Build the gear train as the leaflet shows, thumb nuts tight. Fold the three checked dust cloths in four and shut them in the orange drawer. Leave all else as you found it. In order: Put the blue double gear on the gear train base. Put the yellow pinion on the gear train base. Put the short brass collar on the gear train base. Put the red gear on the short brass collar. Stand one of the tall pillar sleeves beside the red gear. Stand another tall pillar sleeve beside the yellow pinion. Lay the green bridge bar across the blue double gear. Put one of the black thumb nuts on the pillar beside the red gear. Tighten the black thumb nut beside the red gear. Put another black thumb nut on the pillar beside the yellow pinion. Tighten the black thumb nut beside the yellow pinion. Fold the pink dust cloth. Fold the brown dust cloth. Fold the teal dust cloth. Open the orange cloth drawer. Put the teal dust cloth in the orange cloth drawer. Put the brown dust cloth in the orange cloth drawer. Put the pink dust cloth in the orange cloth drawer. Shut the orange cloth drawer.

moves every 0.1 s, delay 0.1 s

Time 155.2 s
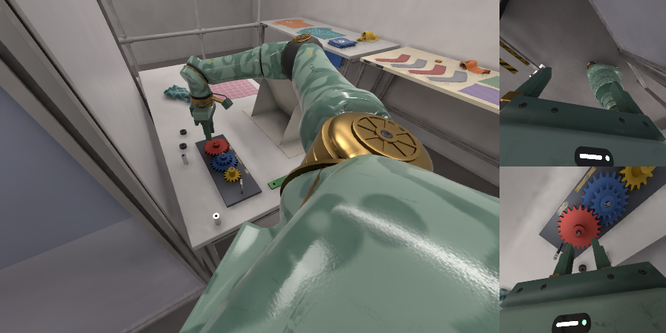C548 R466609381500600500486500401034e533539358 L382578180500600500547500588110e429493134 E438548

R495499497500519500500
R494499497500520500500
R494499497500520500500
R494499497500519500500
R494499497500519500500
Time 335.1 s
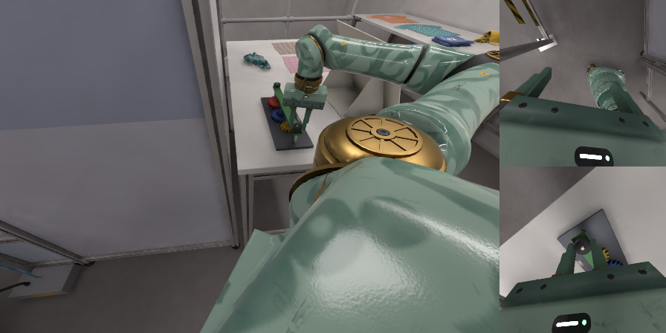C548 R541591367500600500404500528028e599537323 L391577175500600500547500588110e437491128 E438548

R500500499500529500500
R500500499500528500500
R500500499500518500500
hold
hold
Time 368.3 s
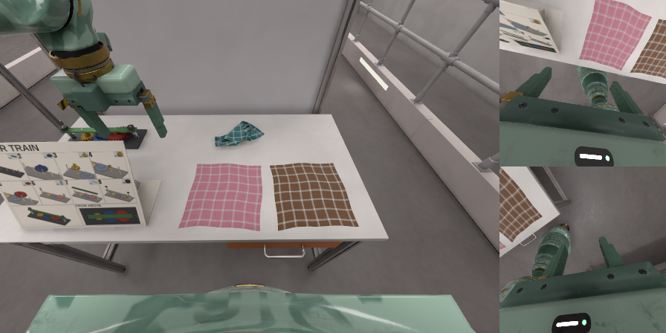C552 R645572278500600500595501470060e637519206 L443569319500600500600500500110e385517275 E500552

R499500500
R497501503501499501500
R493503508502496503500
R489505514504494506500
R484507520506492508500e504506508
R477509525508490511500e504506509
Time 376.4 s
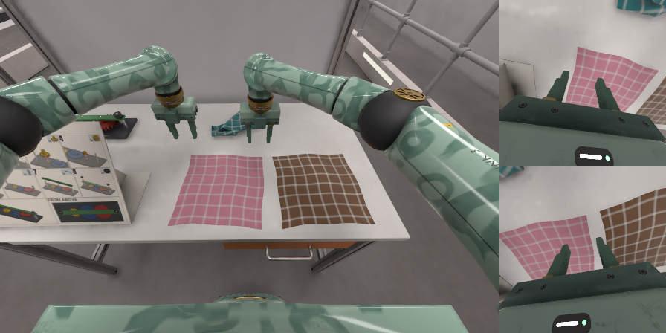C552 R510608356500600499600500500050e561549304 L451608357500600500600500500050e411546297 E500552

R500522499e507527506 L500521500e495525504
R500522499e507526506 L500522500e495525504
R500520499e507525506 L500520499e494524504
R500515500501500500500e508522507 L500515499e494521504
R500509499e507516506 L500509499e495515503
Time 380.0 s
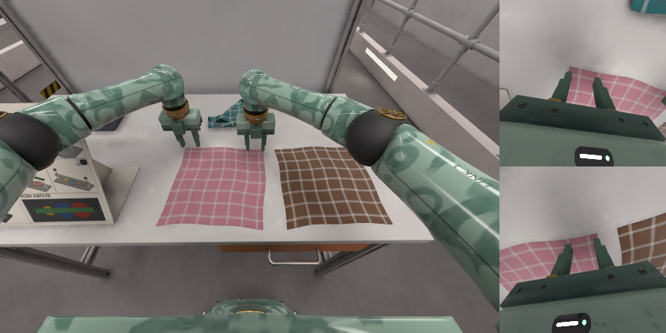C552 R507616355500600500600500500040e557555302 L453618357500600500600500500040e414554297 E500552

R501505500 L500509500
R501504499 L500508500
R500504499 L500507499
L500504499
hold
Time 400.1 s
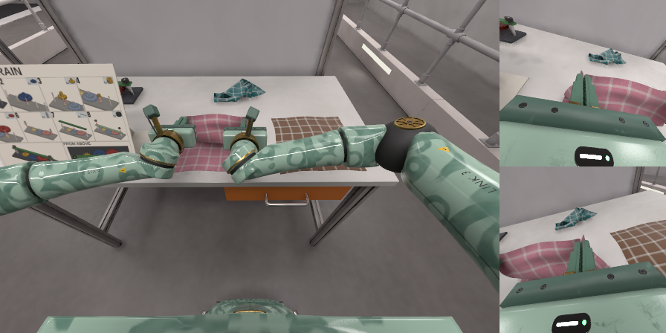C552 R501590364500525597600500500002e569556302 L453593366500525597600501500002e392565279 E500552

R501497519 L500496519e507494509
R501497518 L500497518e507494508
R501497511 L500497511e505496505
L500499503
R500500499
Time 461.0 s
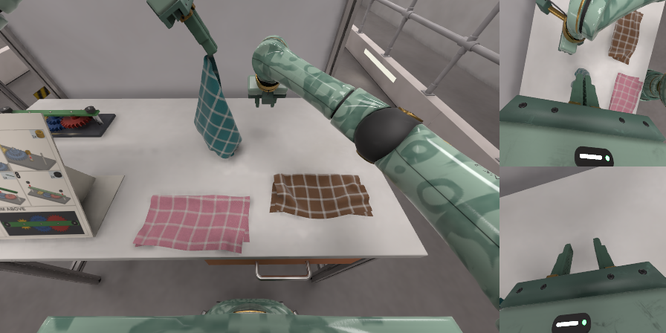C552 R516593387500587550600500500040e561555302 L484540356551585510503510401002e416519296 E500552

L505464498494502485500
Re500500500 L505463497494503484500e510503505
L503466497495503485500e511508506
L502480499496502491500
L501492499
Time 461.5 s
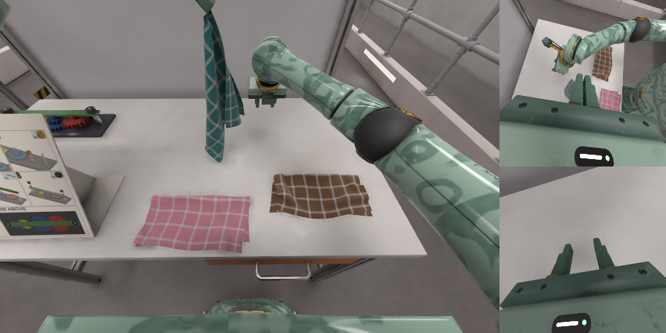C552 R516594387500587550600500500040e560555302 L486524355571571500500500400002e421520298 E500552

hold
hold
hold
hold
hold
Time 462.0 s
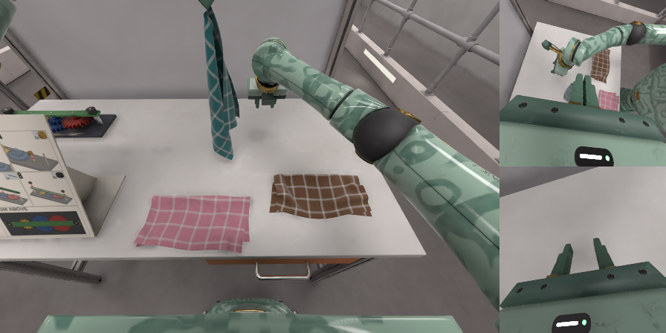C552 R516594387500587550600500500040e560555302 L487524355571571500500500400002e421520298 E500552

hold
hold
hold
hold
hold
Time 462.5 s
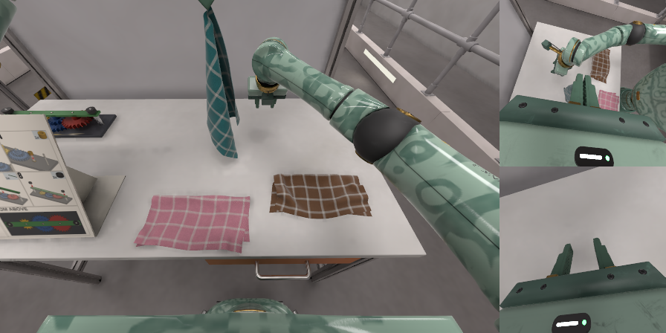C552 R516594387500587550600500500040e560555302 L487524355571571500500500400002e421520298 E500552

hold
hold
hold
hold
hold
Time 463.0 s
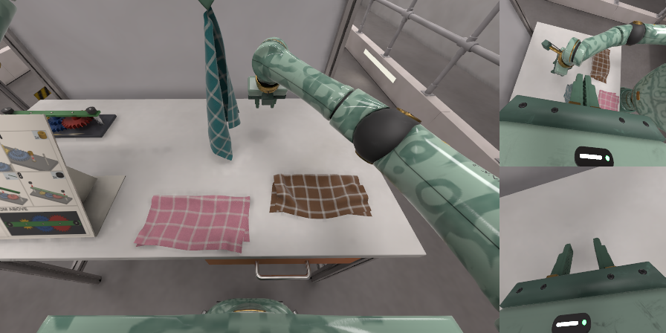C552 R516594387500587550600500500040e560555302 L487524355571571500500500400002e421520298 E500552

hold
hold
hold
hold
hold
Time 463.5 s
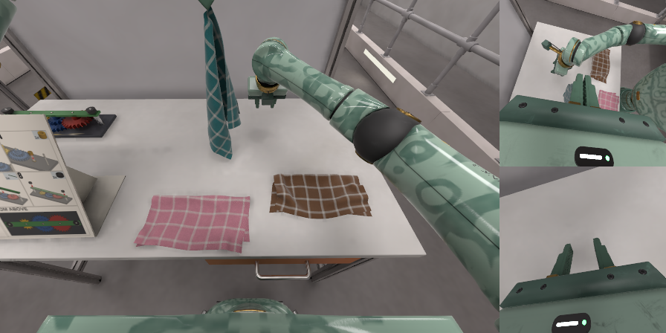C552 R516594387500587550600500500040e560555302 L487524355571571500500500400002e421520298 E500552

hold
hold
hold
hold
hold
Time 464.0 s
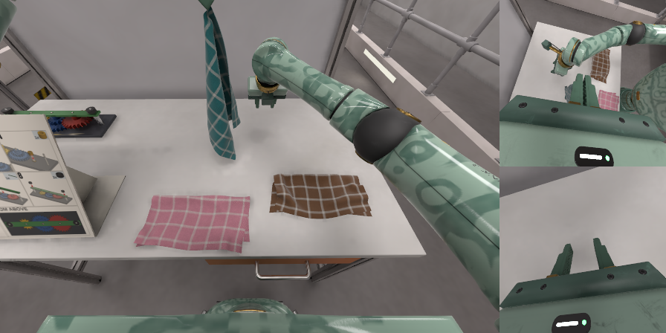C552 R516594387500587550600500500040e560555302 L487524355571571500500500400002e421520298 E500552

hold
hold
hold
hold
hold
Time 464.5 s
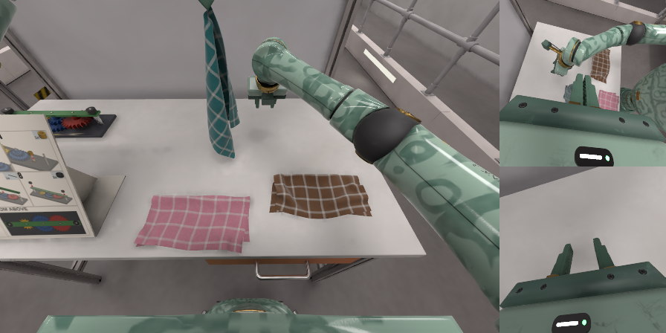C552 R516594387500587550600500500040e560555302 L487524355571571500500500400002e421520298 E500552

hold
hold
hold
hold
hold
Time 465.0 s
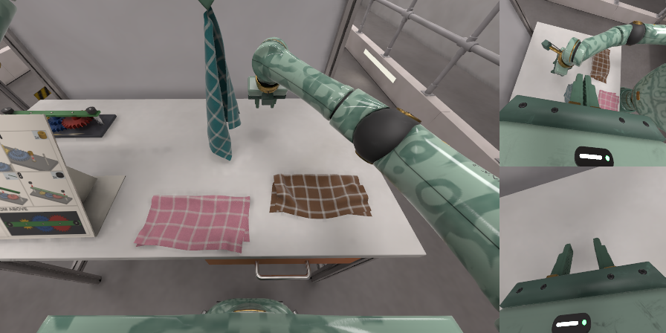C552 R516594387500587550600500500040e560555302 L487524355571571500500500400002e421520298 E500552

hold
hold
hold
hold
hold
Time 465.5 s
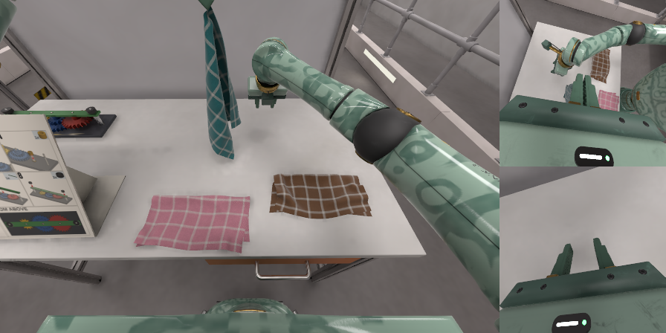C552 R516594387500587550600500500040e560555302 L487524355571571500500500400002e421520298 E500552

hold
hold
hold
hold
hold
hold
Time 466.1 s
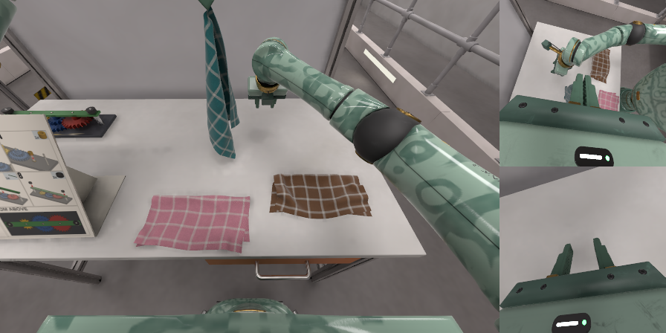C552 R516594387500587550600500500040e560555302 L487524355571571500500500400002e421520298 E500552

hold
hold
hold
hold
hold
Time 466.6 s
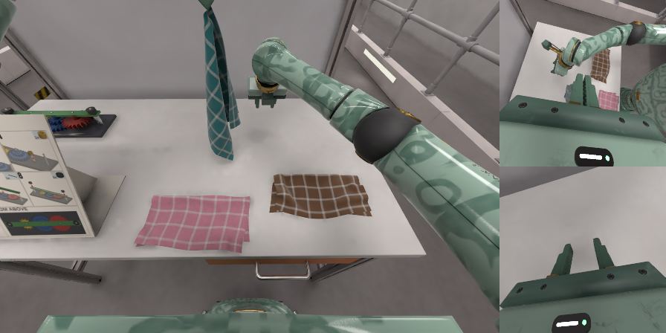C552 R516594387500587550600500500040e560555302 L487524355571571500500500400002e421520298 E500552

hold
hold
hold
hold
hold
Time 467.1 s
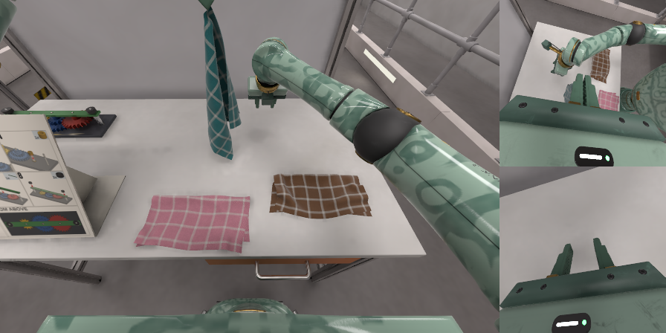C552 R516594387500587550600500500040e560555302 L487524355571571500500500400002e421520298 E500552

hold
hold
hold
hold
hold
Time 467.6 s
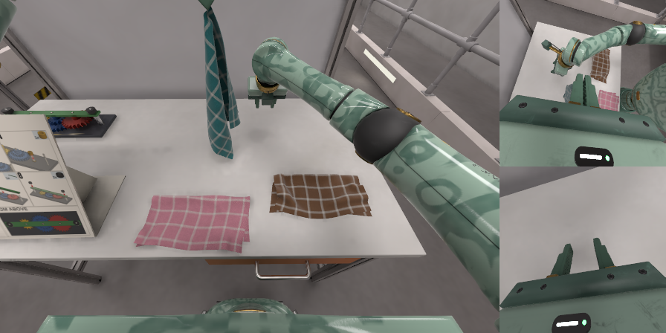C552 R516594387500587550600500500040e560555302 L487524355571571500500500400002e421520298 E500552

hold
hold
hold
hold
hold
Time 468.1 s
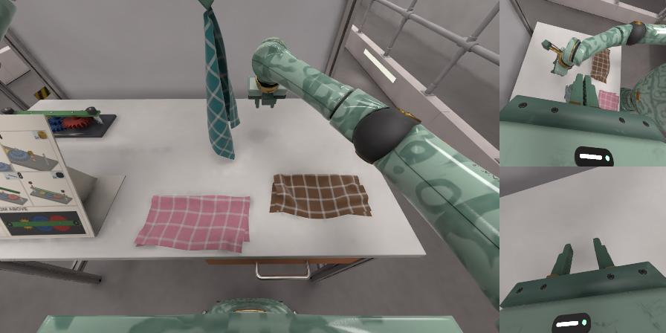C552 R516594387500587550600500500040e560555302 L487524355571571500500500400002e421520298 E500552

R500498496501494502486
R500497493503487505500
R501496491504484506500
R501496491503484506500
R500496491503484506500
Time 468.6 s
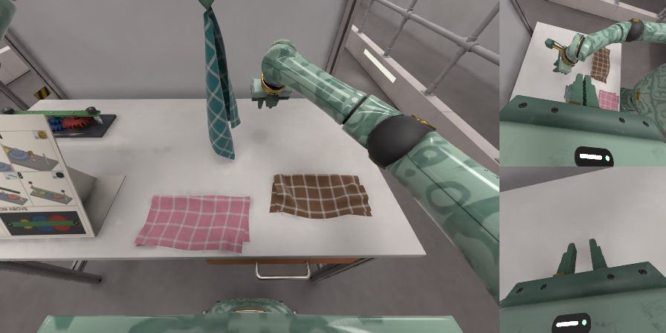C552 R515592384486584553598506518026e572560301 L487524355571571500500500400002e421520298 E500552

R500495491503484507500
R501496490504483507500
R501495490504483507500
R501495490503484506500
R500495490503484506500
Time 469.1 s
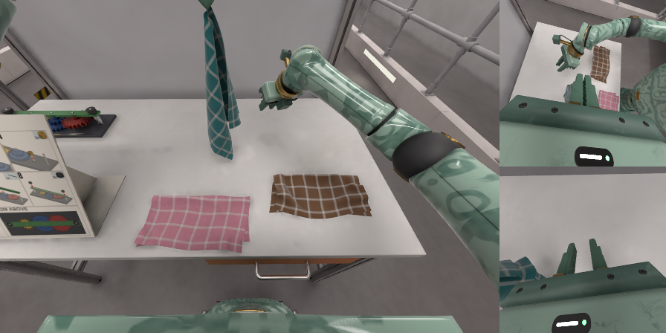C552 R516590380461577550587514547026e584565297 L487524355571571500500500400002e421520298 E500552

R500495490503484506500
R500496489503483506500
R501495489503484507500
R500495489504484507500
R498495491506485509500
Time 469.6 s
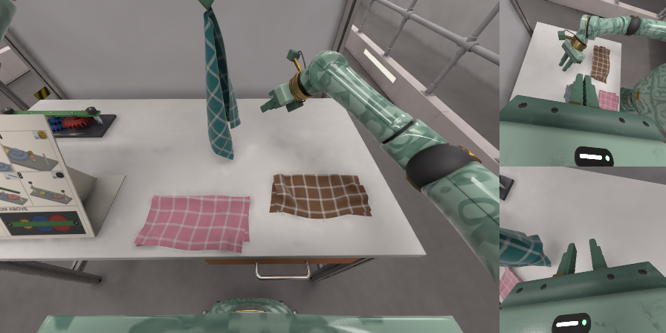C552 R516588374439569540568519571026e590569294 L487524355571571500500500400002e421520298 E500552

R494496492507487511500
R493496493508488513500
R493495493508488513500
R493495492508488513500
R493495492509489513500
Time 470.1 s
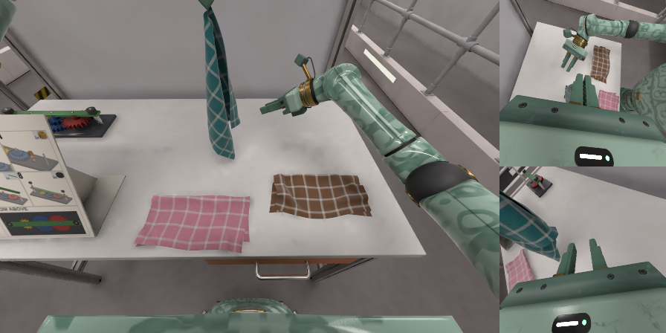C552 R514585371419549532546520587026e590577290 L487524355571571500500500400002e421520298 E500552

R493496492509489513500
R494495492509488513500
R494494491508488513500
R494494491508488513500e487511501
R494495491508488513500
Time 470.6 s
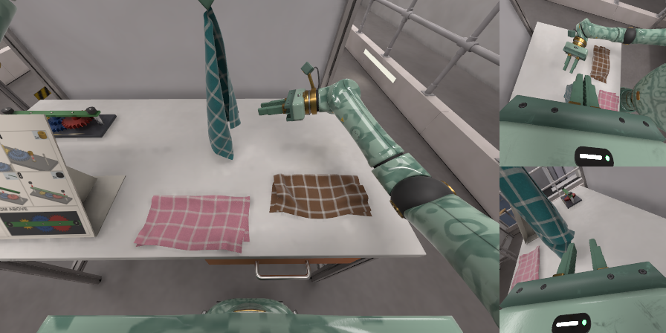C552 R511583367405524519523513597026e585583288 L487524355571571500500500400002e421520298 E500552

R495495492509488513500
R495494492509489513500
R495495491508490512500
R497497493505493508500
R499498497 L500500500
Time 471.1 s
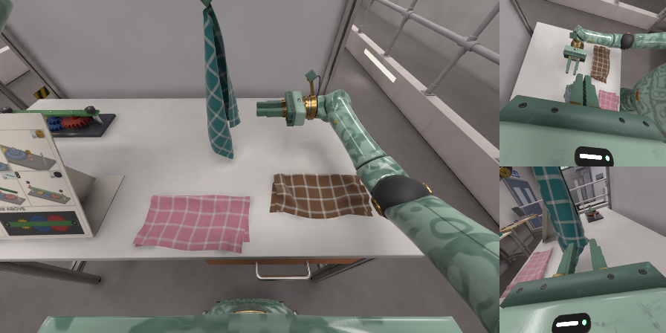C552 R508580362400501502502501600026e577583290 L487523355571571500500500400002e421519298 E500552

hold
hold
hold
hold
hold
R500497499 L500497498
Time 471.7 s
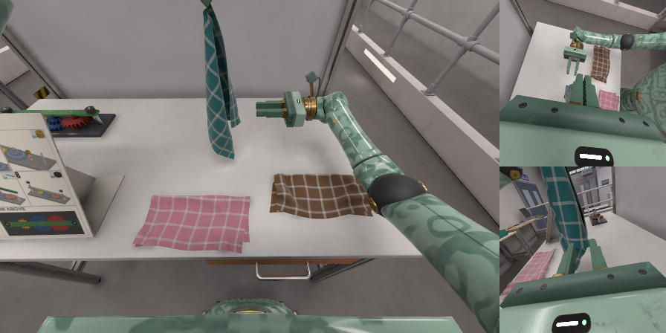C552 R508579362400500500500500600026e576583290 L487523355571571500500500400002e422519298 E500552

R500490499e494492499 L500490498e502497500
R500482499e489481498 L500482498501500500500e507491499
R500475498e487473498 L500474497e511483497
R500472498e489471498 L500471497e513477497
R500473499e491471499 L500473500e513476496
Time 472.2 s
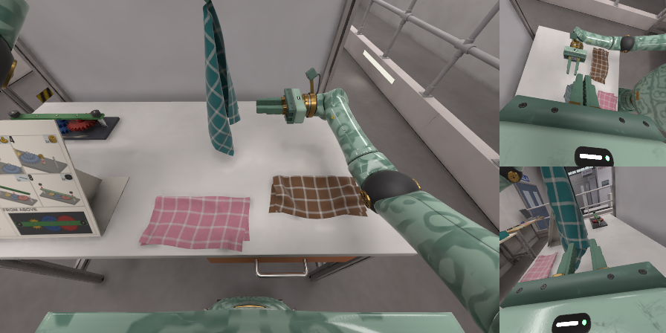C552 R509577365400500500500500600026e572582292 L486521357571571500500501400002e426520300 E500552

R500476500e492471499 L501477501e511477496
R500479500e493471499 L500480500e509479496
R500479499e492470500 L500479500e509479496
R499478499e492468500 L500478500e511477496
R500480500e491466501 L501480500e510478496
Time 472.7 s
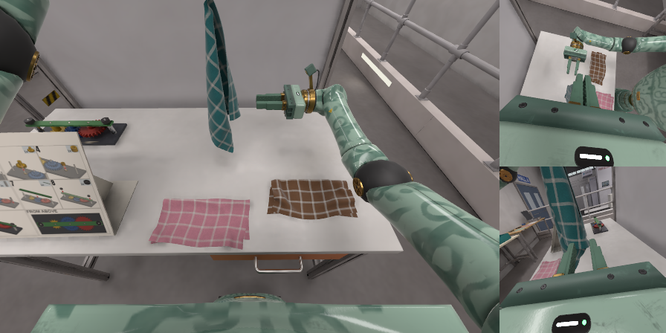C552 R509577369400500500500500600026e568577296 L486521362571571500500500400002e432520302 E500552

R500486500e491466502 L500487501e507484497
Re493479502 Le505494499
L500499501
hold
hold
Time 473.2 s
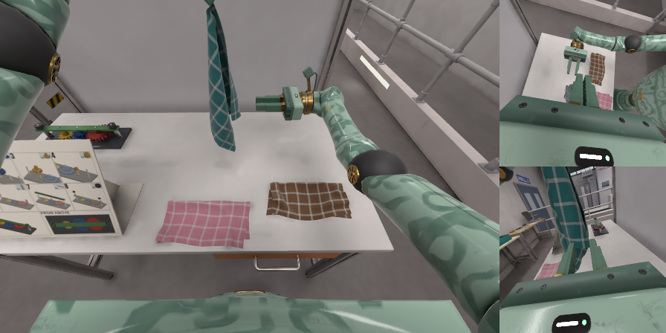C552 R508580371400500500500500600026e565574298 L487524364571571500500500400002e435522303 E500552

hold
hold
hold
hold
hold
hold
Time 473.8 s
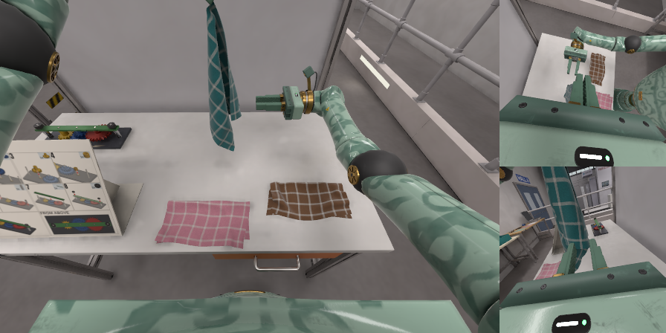C552 R508580371400500501501500600026e565574298 L487524364571571500500500400002e435522303 E500552

hold
R498501498507503502500 L500498499499498499500
R496502497514506503500 L500496498499496499500
R495502495518507504500 L500495497500495500500
R495500495519507504500 L500495497500496500500
R495501495518507505500 L500496498500496500500
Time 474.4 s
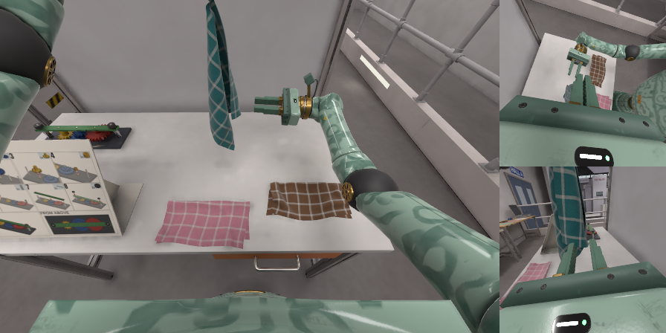C552 R507581370401494509510477597026e564585292 L487522363571570504506500400002e432523303 E500552

R496502496518508505500 L500496499500496500500
R496502495518508504500 L500495499500496500500
R495501495518507504500 L500495498500496500500
R495500495518507505500 L500495497500495500500
R496501495518507505500 L499496498500495500500
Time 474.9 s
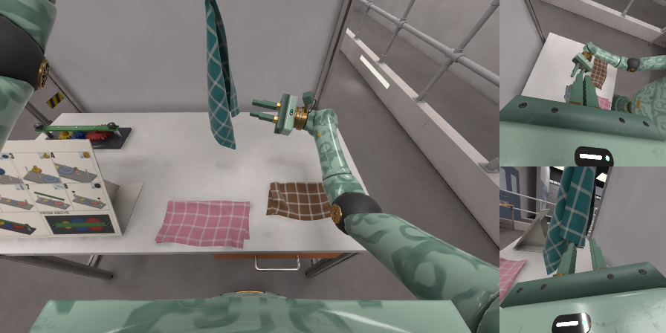C552 R505582367404481519526449582026e558594284 L487520363570571510514500401002e429524303 E500552

R496501494518508504500 L500495498500496500500
R496501494518508504500 L500495498500496500500
R496501494518507504500 L500495498500496500500
R496501494518507504500 L500496499500495500500
R496501494518507505500 L500495498500496500500
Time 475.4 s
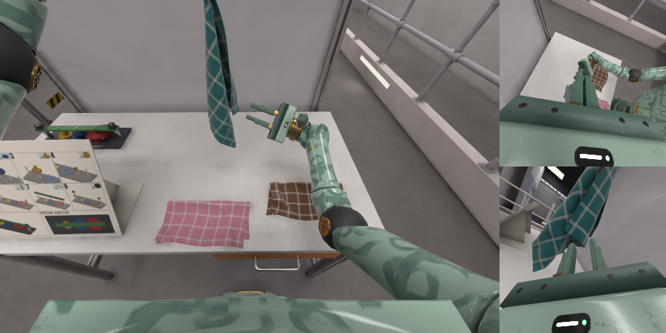C552 R503583365408468524540428557026e551598279 L487518363569571515522500402002e426524302 E500552

R496501494518507505500 L500495498500496500500
R496500494518507504500 L500495498500496500500
R496500494518508504500 L500496498500495500500
R497501493518508504500 L500496498500495500500
R497501493518507504500 L500496498500496500500
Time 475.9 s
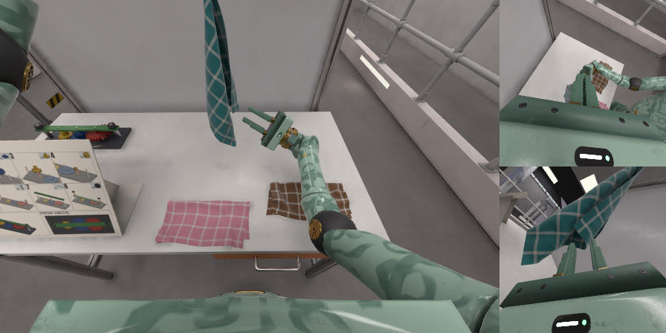C552 R501584362415453524552418525026e546598277 L487516362567571521530500405002e424524302 E500552

R497501493518507504500 L500495498500496500500
R497501493518507505500 L500495499500496500500
R496501493518507505500 L500495498500496500500
R497500493516507504500 L500496498500496500500
R498500495510504502500
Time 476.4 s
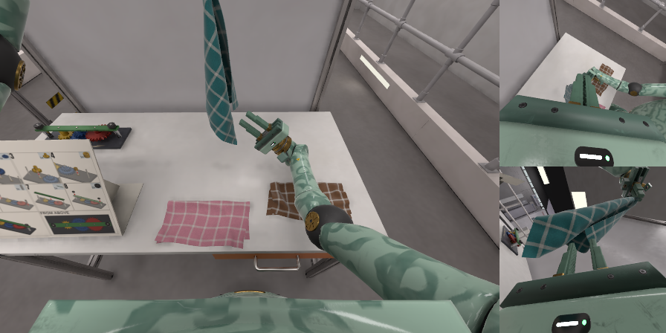C552 R499585358422440518560420491026e544595280 L487514361566571526537500407002e423523301 E500552

hold
R500500500501500500500 L500499499
hold
hold
hold
hold
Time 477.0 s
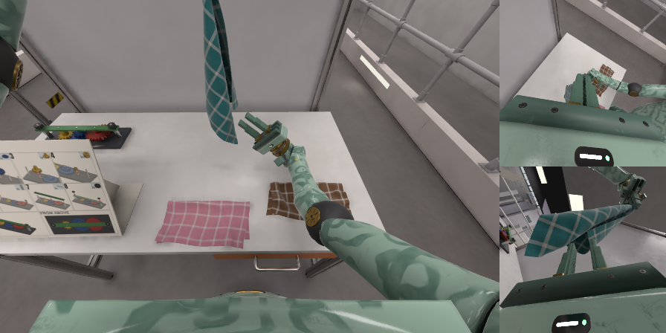C552 R499585358423439516560421488026e545594281 L487514361566571526537500407002e423523301 E500552

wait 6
Re504504498
hold
R497497501 L500499500500499500500
R493493502
R490491503
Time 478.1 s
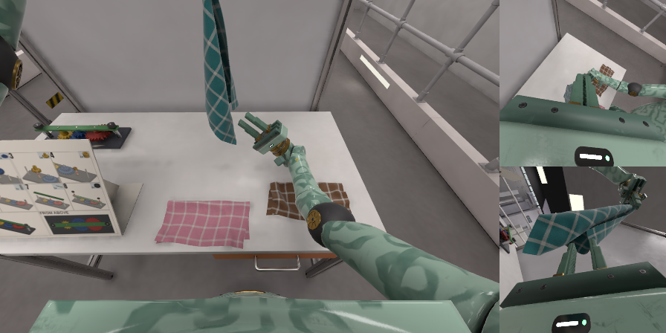C552 R498584358423439516560421488026e545594281 L487513361565571527538500407002e423523301 E500552

R489490503
R492489502500501500500
R496487501e497503497
R498487500
R499487500
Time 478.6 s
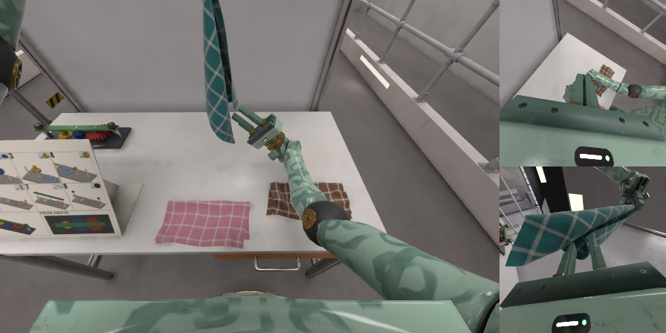C552 R494578360423439517560421487026e543594280 L487513361565571527538500407002e423523301 E500552

R499487500
R498487500
R498491499
R500496499
hold
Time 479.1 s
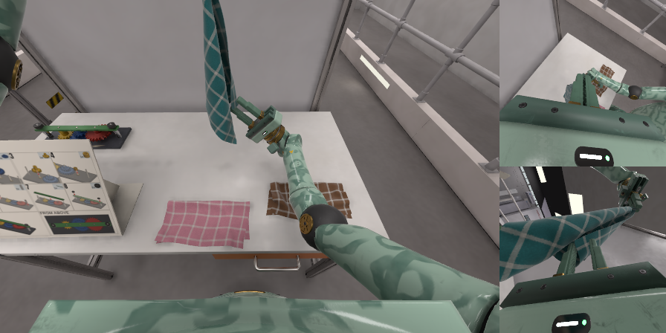C552 R494573360423439517560421487026e541594279 L486513361565571527538500407002e423523301 E500552

hold
hold
hold
hold
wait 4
R499499500500500500497
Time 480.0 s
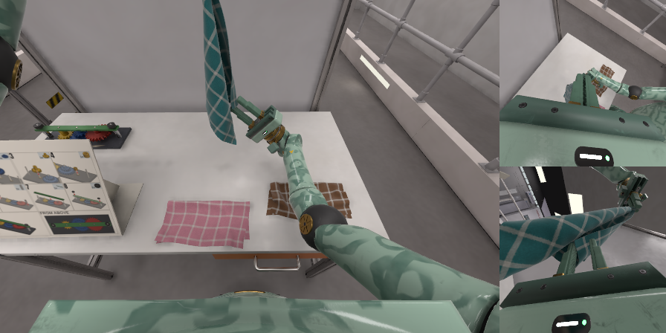C552 R494573360423439517560421487026e541594279 L486513361565571527538500407002e423523301 E500552

R498498500
R497497501500500500497
R497497501
R498498500500500500497
R499499499
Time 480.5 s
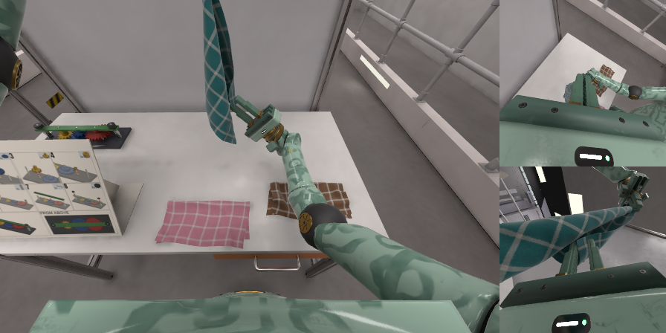C552 R493572360423439517560421487017e541594279 L487513361565571527538500407002e423523301 E500552

R499499499500500500497
hold
R499499500501500500497
hold
R500499500500500500497
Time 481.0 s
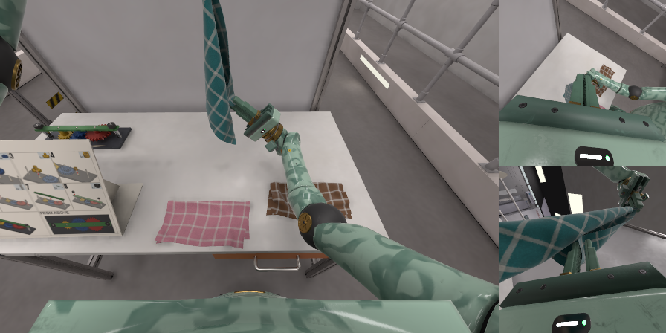C552 R492572360423439516560421487011e541593280 L486513361565571527538500407002e423523301 E500552

hold
R500499499500500500497
R500500499
hold
hold
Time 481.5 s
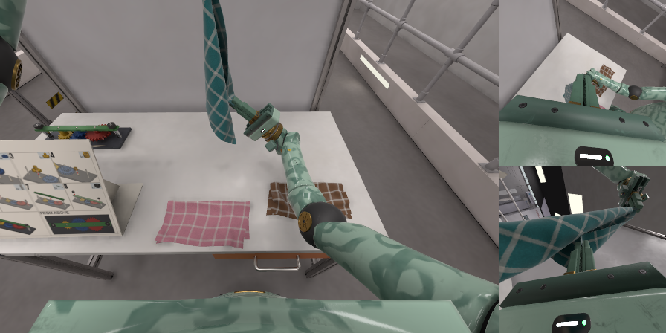C552 R492572360423439517560421487002e541593280 L486513361565571527538500407002e423523301 E500552

hold
R501499499500500500507
hold
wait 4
R500499500500500500490
R500499500499499500500 L500500499
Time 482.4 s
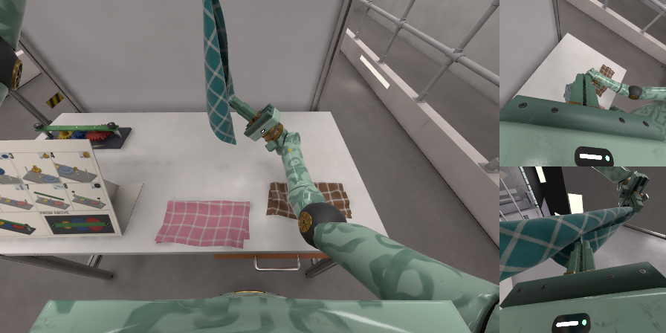C552 R492572360423439517560421487002e541593280 L486513361565571527538500407002e423523301 E500552

R503499500493497499500 L499503499500501499500
R505498500487495497500 L498506499500502499500
R506498500483494496500 L498508499500503499500
R507498500483494497500e512513490 L498508498501503499500
R507498500483494497500e518512493 L498509498501502499500
